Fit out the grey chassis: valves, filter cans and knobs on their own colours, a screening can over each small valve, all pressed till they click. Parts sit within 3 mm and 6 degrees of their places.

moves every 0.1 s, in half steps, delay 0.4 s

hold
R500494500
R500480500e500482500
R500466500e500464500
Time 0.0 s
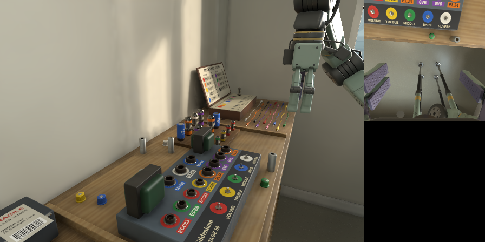C519 R571541387500600500541500591120e631523439

R500460500e501458503
R500468500e501464503
R500482500e500478500
hold
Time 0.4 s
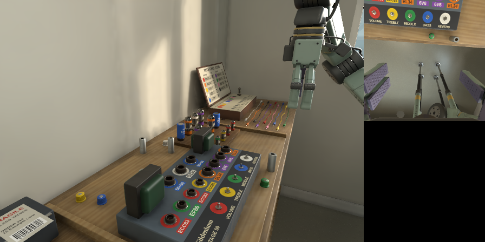C519 R571538387500600500541500591120e631522439

hold
R500498500
B502503500
B506508499
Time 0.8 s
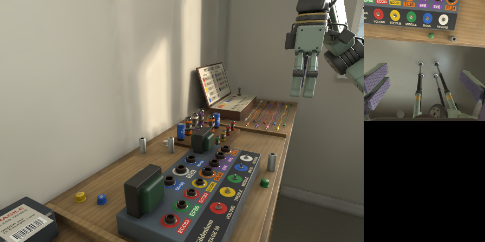C519 R571532387500600500541500591120e631514440

B510514498
B514520497
B517524496
B520528496
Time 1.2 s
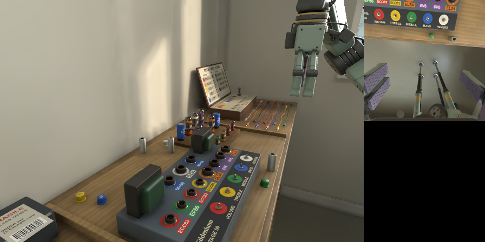C519 R571532387500600500541500591120e630514439

B523532495
B525536495
B527538495
B528540494
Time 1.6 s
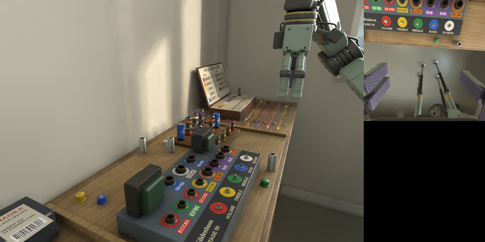C519 R561532382500600500542500591120e623514435

B529541493
B529541494
B529541494
B529540494
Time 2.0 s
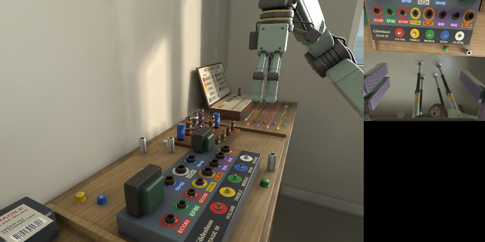C519 R545532375500600500543500590120e608514427

B528538494
B526536495
B524534495
B521530496
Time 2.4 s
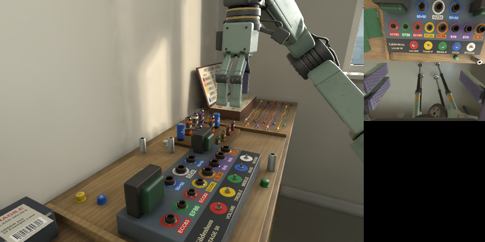C519 R526532367500600500545500589120e590514417

B518525496
B515520497
B511516498
B507511498
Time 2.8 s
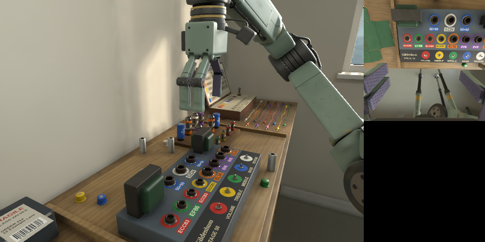C519 R509532360500600500546500589120e574514409

B504505499
hold
hold
hold
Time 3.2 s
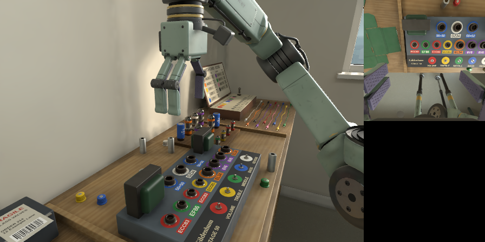C519 R500532356500600500547500588120e564514405

hold
hold
R502502501500500500460
R510508507500500500460
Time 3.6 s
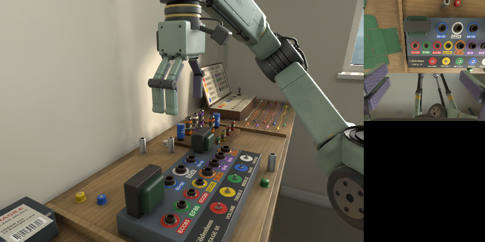C519 R500532356500600500547500588120e563514404

R521516516500500500460
R537532529500500500460
R553544538500500500460
R563552545500500500460
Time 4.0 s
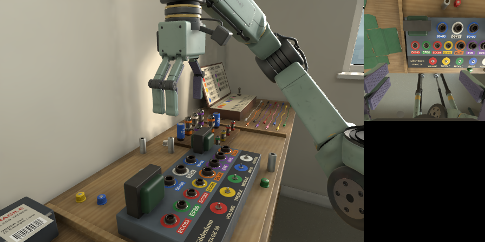C519 R500532356500600500547500588118e563514404

R566554549500500500460e577550538
R570556550499500497460e601534524
R570556550499500497500e614522508
R570556550e618522499
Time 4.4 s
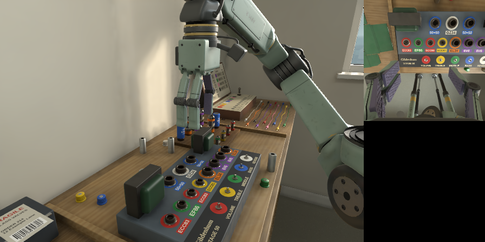C519 R509540363499600500547500588085e571521411

R568556549e619522488
R568556549e616520479
R568554549e610524472
R570556550e610524463
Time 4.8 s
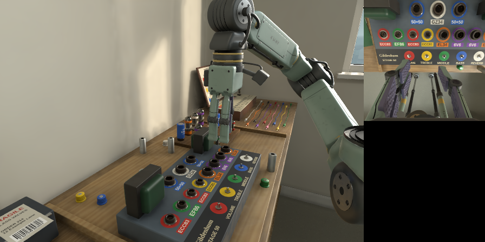C519 R525553374499600500547500588048e592529416

R570560550500498500500e609522451
R566558549e595530452
R564562548e583530449
R560564543e575526448
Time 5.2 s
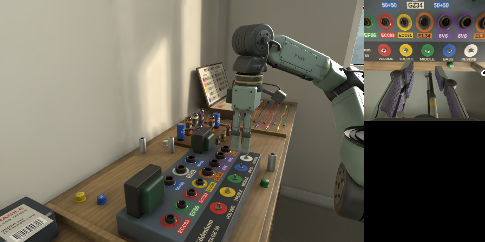C519 R540566385500600500547500588040e618535412

R553566538e559540460
R538562528e538546477
R521556516
R508542506
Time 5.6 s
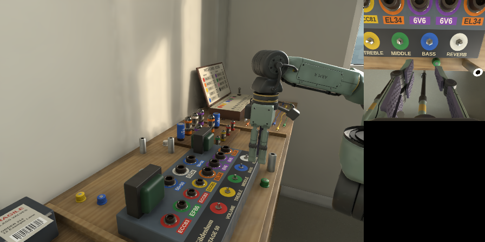C519 R555579396499600499546501589040e640542401

R502526501
R500512500
hold
hold
